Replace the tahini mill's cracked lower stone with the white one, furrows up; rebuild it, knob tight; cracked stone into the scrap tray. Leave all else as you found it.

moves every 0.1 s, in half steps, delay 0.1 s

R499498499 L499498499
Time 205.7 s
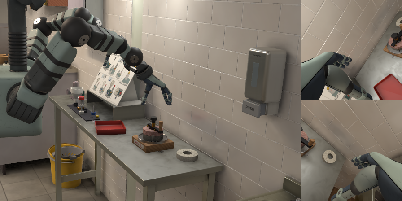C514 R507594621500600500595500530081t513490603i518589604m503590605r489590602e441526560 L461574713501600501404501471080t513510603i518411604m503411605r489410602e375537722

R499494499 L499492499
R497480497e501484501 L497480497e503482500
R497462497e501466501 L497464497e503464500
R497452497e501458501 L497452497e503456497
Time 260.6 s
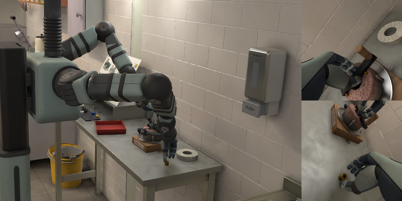C514 R522646623500600500529500596030t513518604i518560605m504560605r490561603e503561539 L510635673506600497409505459011t514473604i518449605m504450605r489451602e450536691

R499424501 L499474501
R497438500 L499462501
R497456500 L499458501
R497476500 L499456501t499479492r501501500e483482507
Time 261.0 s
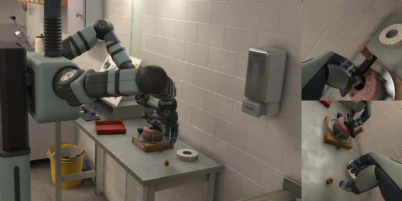C514 R522632623500600500529500596030t512518604i518560605m504560605r490561603e500555537 L510629673506600497409505459011t515473604i518448605m504450605r489452602e446532691

L499460499
L499474501
hold
hold
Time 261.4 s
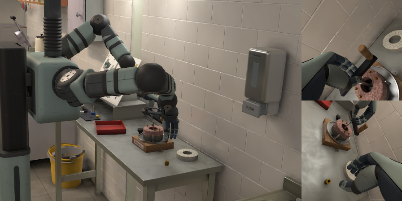C514 R522630623500600500529500596030t512518604i518560605m504560605r490561603e500555537 L511623673506600498409505459011t514473604i518448605m504450605r490451602e444529692

hold
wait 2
R495498503 L496498499
hold
R496498504
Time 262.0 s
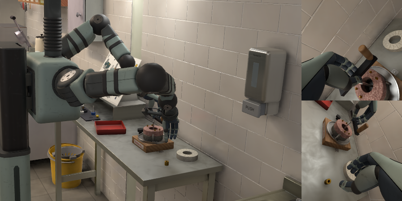C514 R522630623500600500529500596030t512518604i518560605m504560605r490561603e500554537 L510623673506600498409505459011t514473604i518448605m504450605r490451602e444529692

hold
hold
R495492517t500499500i500501500m500501501r500501500 L491498519499496499500
R491484537497500500500m500502501 L487496542499492499500
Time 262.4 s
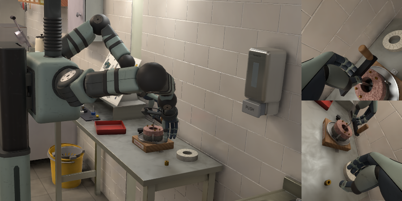C514 R521630624500600500529500596030t512518604i518560605m504560605r490561603e501554539 L510623673506600497409505459011t514473604i518448605m504450605r490451602e444529693

R488476562493500502500 L481496569499488499500
R485472580490500502500m500501500r500501500 L476496586499486499500
R482470592490500502500 L474498595497484497500
R483472594490500502500e515468610 L471504598497482497500
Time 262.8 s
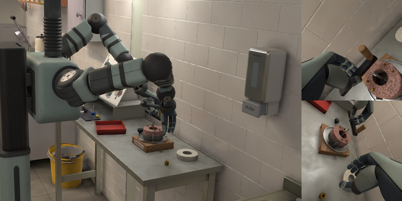C514 R519625639498600495529506596032t512517604i518561605m503562606r490562603e506545557 L506623688508600497413505450011t514473604i518448605m504450605r490451602e437528703

R483478597489500503500e508476617 L473514596497480497500
R483486597489500503500e501484622 L474524595499478499500
R481494599487500502500e493492622 L474534592499478499500
R481496599487500502500 L475538588498478496500
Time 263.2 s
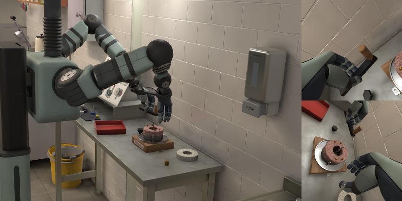C514 R515621660495599486529515595032t512517604i518561605m503562605r490562603e505540583 L501627710510599496422505437011t514473604i518448605m504450605r490451602e431532714

R483498594489500503500 L475542588498478496500
R485498586489500503500 L476544583498478496500
R487498566490500502500 L480554568499478499500
R491498543494500500500 L484564548499480499500e513556522
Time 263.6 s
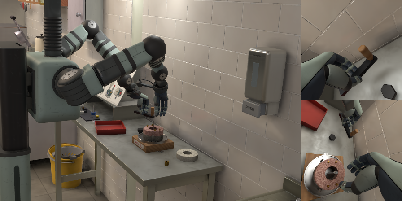C514 R511621680493597477528524593032t512517604i518561605m503562605r490562603e499541606 L496637729513599496434506425011t514473604i518448605m504450605r490451602e429540722

R497498519 L493564523500486497500
L497558503
L498540496500498500500
L498526496
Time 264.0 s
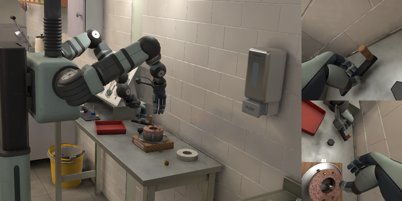C514 R510621684492597475528526592032t512517604i518561605m503562605r490562603e497542609 L495652734514599497441506420011t514473604i518448605m504450605r490451602e433550724

L500518497
L499514499
L499508499
Lt499480492m500504499r500503499
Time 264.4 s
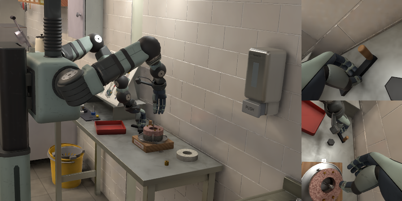C514 R510621684493597475528526592032t512517604i518561605m503562605r490562603e497542609 L495655734514599497441506419011t514473604i518448605m504450605r490451602e434553724

hold
hold
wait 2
R501500496
hold
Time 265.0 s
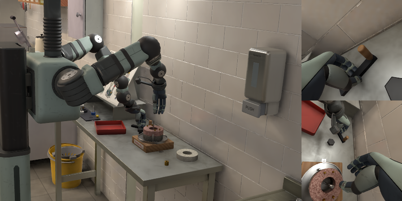C514 R510621684493597475528526592032t512517604i518561605m503562605r490562603e497542609 L495655734514599497441506419011t513473604i518448605m504450605r490451602e434553724

hold
hold
R500514500493500502500
R501532501489502503500
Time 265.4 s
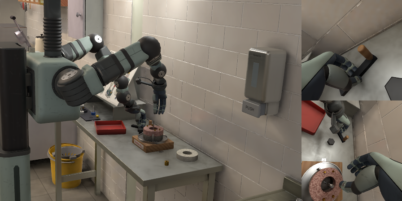C514 R511622684492596473528528592032t512517604i518561605m503562605r490562603e497543610 L495655734514599497441506419011t513473604i518448605m504449605r490451602e434553724

R500548503489502503500
R500554503492500503500
R500548500
R500536497
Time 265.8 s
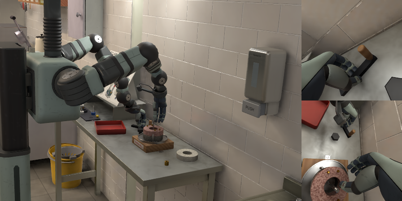C514 R511633685490594467527534590032t512517604i518561605m503562605r490562603e496550616 L495655734514599497441506419011t513473604i518448605m504450605r490451602e434553724

R498528496
R498522496503500500500
R498518496508500497500
R500514497515500495500
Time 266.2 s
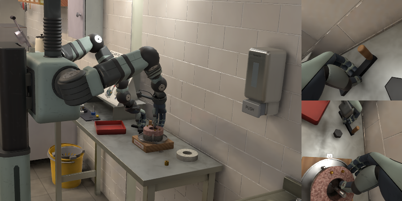C514 R511638684490594469528533590032t512517604i518561605m503562605r490562603e497552616 L495655734514599497441506419011t513473604i518448605m504450605r490451602e434553724

R500508497511500497500
R499502499504500498500
hold
R499498499
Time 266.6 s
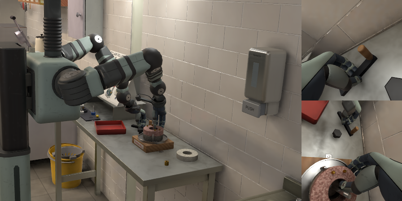C514 R511640685492596475528526592032t512517604i518561605m503562605r490562603e500553613 L495655734514599497441506419011t513473604i518448605m504450605r490451602e434553724

Rt500502500i500498500m500498500r500497500 Lt499484494i500510496m500503499r500502499
Rt500505500i500495500m500495500r500494500 Lt499495499i500503499m500501500r500501500
Rm500495500 L497500497t500501500i500499500m500499500r500499500
Rt500502500i500495500m500495500r500494500
Rt500499500i500495500m500494500r500494500 Lt500501500i500499500m500499500r500499500
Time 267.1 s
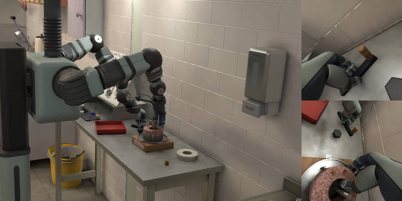C514 R511640684492596475528526592026t513520605i518558605m503558606r490558603e500553613 L495655734514599497441506419013t513474604i518448605m503449605r490450603e434553724

Ri500499500r500494500 Li500499500m500499500r500499500
Rm500494500r500494500 Lt500503500i500497500m500497500r500497500
Rt500507499i499497499m500499499 Lt499507500i500494500m500492500r500492500
Rt501518496i499491498m500497498 L497498497t499508500m500491500r500492500
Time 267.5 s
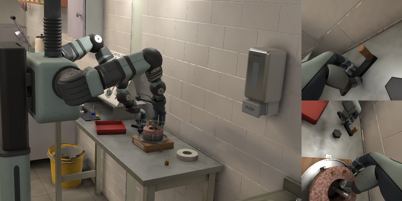C514 R511640685492596475528526592024t513518605i518556605m503553606r490550603e500553613 L495655734514599497441506419016t513475604i518445605m503447605r490448602e434553724

Rt502523493i499488496m500496497 L498486496t499509500i500497500m500494500
Rt502521494i500489497m500495498 L500468497t499507500m500499500
Rt501521494i500488497m500493498r500499499 L500442497t500501501
R499496499i500487496 L499426499t500498501
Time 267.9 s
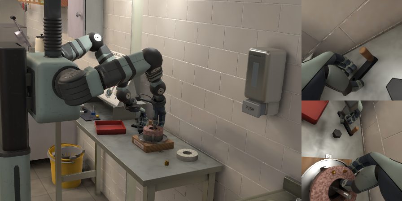C514 R511640685492596475528526592021t513521604i518554605m503554605r490549603e500553613 L495651734514599497441506420030t512484604i518441606m503440605r490441603e432548724

R497486497t501521493 L499420499
R498476496t501522493m501493497r500499500 L500424497
R500464497t502524492i499485495m501492497r500497499 L500438497
R500454497t502527490i499484494m501491496e498486496 L497456497
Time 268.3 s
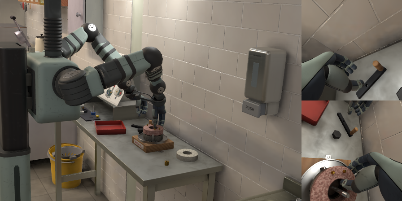C514 R511637684492597475528526592020t513521605i518554606m503554606r489549602e499550612 L495634734514599497441506420027t513481605i518441606m503441605r490441603e426537722

R499438499e495476493 L499476499
R499430499 L500492497e499504504
R499438499i498484494
R499454499
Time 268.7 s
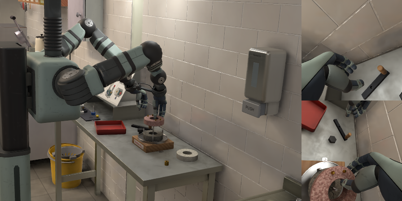C514 R511624685492597475528526592019t513522605i519554605m504554606r489548602e498544610 L495630734514599497441505420027t513481605i518441606m503441605r490441603e424536723

R500474497
hold
hold
hold
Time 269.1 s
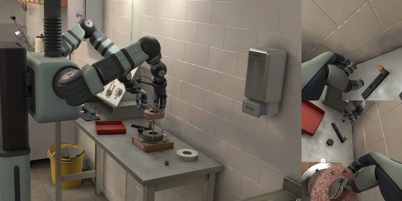C514 R511620685492597475528526592019t513522604i518554605m504553606r489547602e497542609 L495630734514599497441506420027t513481605i518441606m503441605r490441603e424536723

hold
hold
R496496496 L498498496
L500496494
hold
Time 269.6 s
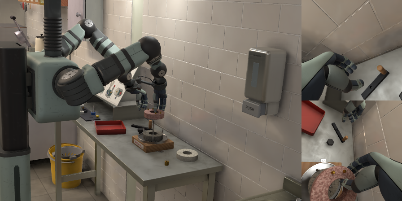C514 R511620685492597475528526592019t513522605i518554605m504553606r489547602e497542609 L495630734514599497441505419027t513481605i518441606m503441605r490441603e425536722

hold
hold
R494496476 L502494486501506501500t500502500i500497500m500497501r500497500
R493494451 L508490470500514503500
R491494423 L516484452500522506500
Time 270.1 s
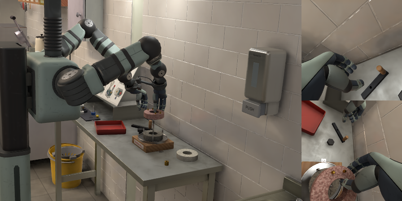C514 R510621682492596475528526592019t513522605i518554605m504553605r489547602e499541605 L495630732513599497438505422029t512482605i518440606m503440605r490440603e425535722

R488500406 L519480439500528508500m500499500
R486518399 L522480434502532510500
R486536402 L523480432502534510500
R488552409 L524478431500532508500
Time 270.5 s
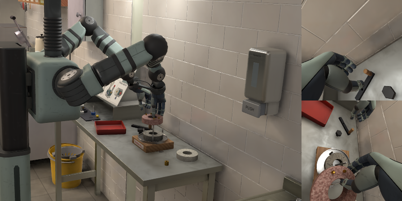C514 R508623661493597475528526592019t513522605i518554605m504553605r489547602e504539586 L500626719505600495422501437032t512483605i518438606m503438606r489438603e428532716

R488560417 L523480432499532510500
R488570430e523546453 L522484436499534510500
R490576445e522554469 L519486439500534508500
R494574468e518548489 L519488442500532508500
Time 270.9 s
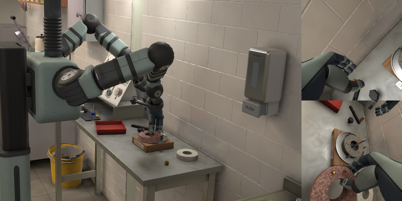C514 R506638645492597475528526592019t513522605i518554605m504553605r489547602e509548575 L505622705496600495409495458032t512483605i518438606m503438606r489438603e432529711

R497564489499498501500e513542509 L520492445499532510500
R497548500t500526490i499483494e509532516 L517496448499534510500
R497530503 L516498450500534508500
R497520500 L516498450500532508500
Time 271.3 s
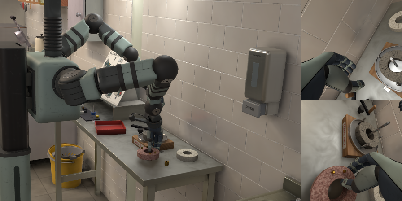C514 R506652642492597475527526593019t513522604i518554605m504553605r489547602e511556577 L510621693488599498402488483032t512483605i518438606m503438606r489438603e437529706

R499514499 L514498448500532508500
R497506500 L514498448500534508500
R497500500 L514498451501534511500
L514498454499532510500
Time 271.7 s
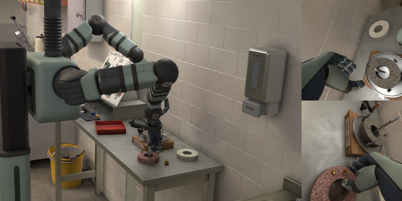C514 R506655642492597475528526593020t513521605i518554605m504553605r489547602e512557577 L513621682481598503402480508032t512483605i518438606m503438606r489438603e442531699

L515498457500528508500
L511500467500522506500
L504500477500514503500
L501498490499508501500
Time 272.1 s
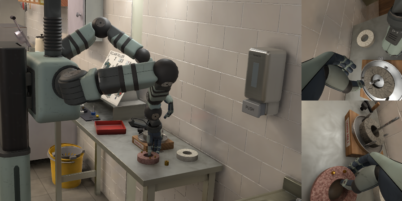C514 R506655642492597475528526593020t513521605i518554605m504553605r489547602e512557577 L516621673476597507407475526032t512483605i518438606m503438606r489438603e446532694

L500498497500502500500
hold
L497498500
Rr501499500 L497500500500500500500
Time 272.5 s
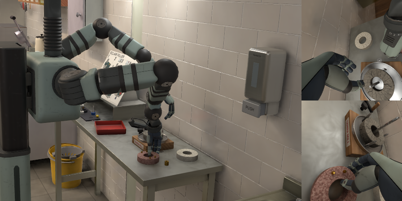C514 R506655642492597475528526593020t512521605i518553605m504553605r489547602e512557577 L517621672475597508408474528032t512483605i518438606m503438606r489438603e446533694

L501518501502500507500
L503540503504500514500
L504558501503500511500
L501568501503500505500
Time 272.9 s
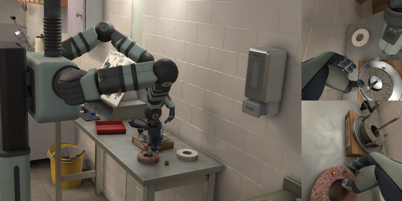C514 R506655642492597475528526593020t512521605i518553605m504553605r490548602e512557577 L517629673469594510410467528032t512483605i518438606m503438606r489438603e451538691

L499564501
L496552502500500500500e516542506
L494540500
L494530500
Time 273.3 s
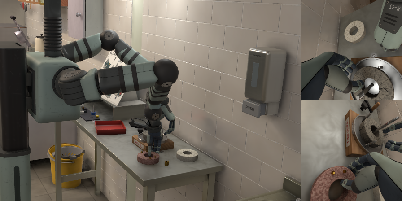C514 R506655642492597475528526593020t512521605i518553605m504553605r490548602e512557577 L517641673468594510410466527032t512483605i518438606m503438606r489438603e455547691

L496522502497500492500
L497516500495500485500
L497506500496500486500
Lr500499500
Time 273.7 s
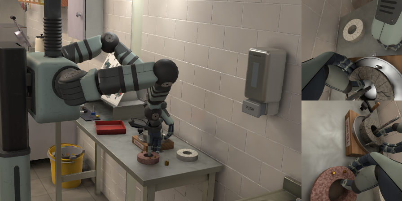C514 R506655642492597475528526593020t512521604i518553605m504553605r490548602e512557577 L517645673475597508408474528031t512483605i518438606m503440605r490439602e454548695

hold
Lm500497501
R500502500t501521494i499487496m500494498r500499500 Lt500496500i500503500m500500501r500502500
R500500500t500507499i500496499m500498500 Lt500493500i500506500m500504501r500505500
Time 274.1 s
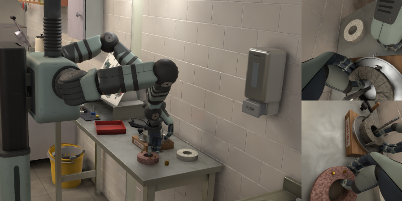C514 R506655642492597475528526593020t512521605i518553605m504553605r490548602e512557577 L517645673476597508407475528031t512483605i518438606m503440605r490439602e454548695

R497498500t500499500i500501500m500501500r500501500
Lt500499499i500506500m500505500r500505500
R497498500500500500500i500501500m500501500r500502500 Li500506500m500506500r500505500
Rt500500499i500501500m500501500 Li500501499m500506499r500505500
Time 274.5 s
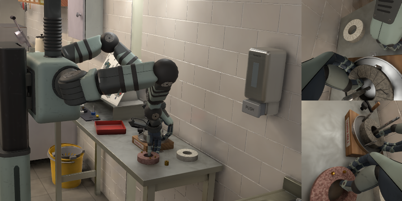C514 R506655642492596475528526592024t512518605i518555606m504554605r490549602e512557578 L517645673476597508408474528023t513480605i518444606m503445606r490444602e454548695

Rt500498500i500503500m500504500r500503500 Lt500497499i500502499m500501499r500506500
Rt500495500i500508500m500508500r500509500 Lt501485497i499506498m500501499
R497496500m500507500r500512500 L497498500t502475493i499512497m500504498r500503500
R497484500t500499500 Lt503471490i499515495m500507497
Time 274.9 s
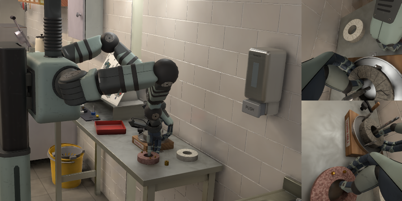C514 R506654642492597475528526592033t512515605i518561606m504561606r490557602e512557577 L517645673476597508408474528020t513479604i518446605m503446605r490450602e454548695

R500466500 Li499516494
R500444500t500502500i500500499 Li499517494m501509497r500502500
R503430500i500499500
R522436506i500499500 L497488500t502473490i500517494r500501500
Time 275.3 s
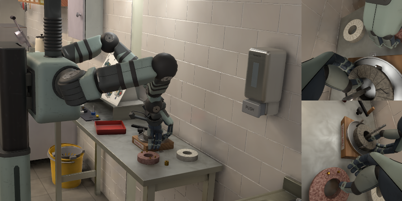C514 R507644642492597475528526593034t512516605i518563605m504562606r490562602e510549575 L517645673476597508407475528019t513478604i517446605m503446605r489451603e454548695

R547450513 L497478500r500504498
R572474519 L500468500
R585496522 L499460501
R589508523e509526535 L499442501
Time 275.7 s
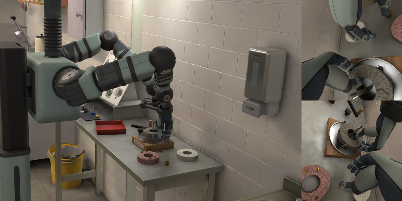C514 R521637646492596475527526592034t512516605i518562605m504562606r490562602e509547577 L517640673476597508407475528019t513478605i517446605m504446606r489453602e452544695

R589508523e508528539 L499428499
R585506522500502497500e505528545 L499424499
R576504520 L497430500500500503500
R559502515 L497442500t501473490m500509496r501501500
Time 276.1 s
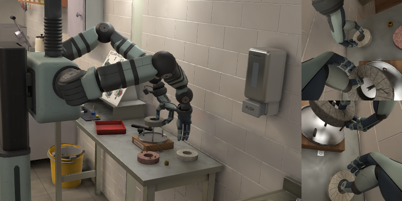C514 R540639651492596475528527592034t512516605i518562605m504562606r490562602e510553585 L518625673475597508408474528019t513478605i517446605m504446606r489453601e448535694

R539502511 L497458500
R519502506 L497476500
R504498501
hold
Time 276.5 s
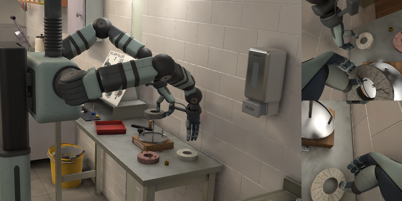C514 R546640653492596475528526592034t512516605i518562605m504562606r490562602e510555589 L518620673475597508408474528019t513478605i517446605m503446606r490453602e446532694

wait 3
R496498502 L496498502
hold
hold
R497498500
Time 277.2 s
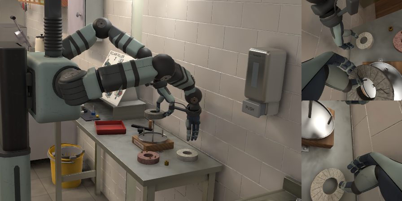C514 R546640653493597475528526592034t512516605i518562605m504562606r490562602e510555589 L517620673475597508408474528019t513478605i517446605m503446606r490452602e446532694

L497496500
hold
R497506500 L489496506
R499520499 L476496518500504500500
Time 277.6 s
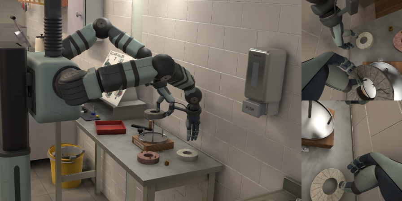C514 R546640653493597475528526592034t512516605i518562605m504562606r490562602e510555589 L517620674475597508408474528019t513478605i517446605m503446606r490452602e446532694

R501534499 L457494534500506500500t500474490
R501544499 L438494549500508500500
R499542499500500500500 L425494559500510500500
R497532500 L420494563500512503500e442486558
